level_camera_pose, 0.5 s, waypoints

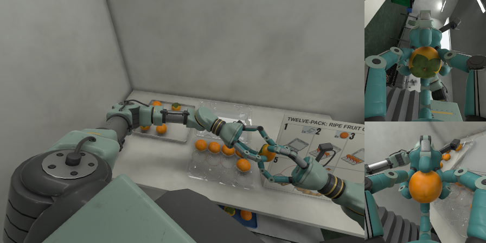R 265 414 262, -78 0 62, 19 95 24, 60, tips 0 -38 139, 32 19 139, -33 19 139. L 261 414 266, 78 0 -63, 43 -73 53, 49, tips 0 32 146, 29 -16 147, -28 -17 146. Base. Head 39 46. Camera 624, 0 72 70, 100 0 0
R566603316422500562519595524060t500500500i500500500m500500500 L565603316578500437543427553049t500500500i500500500m500500500 B500500500 E500500

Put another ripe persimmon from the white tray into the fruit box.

R566604316422500563519595524046t500506494i495497495m505497495 L565604317578500437543427553035t500496499i493504497m506504498 B500500499
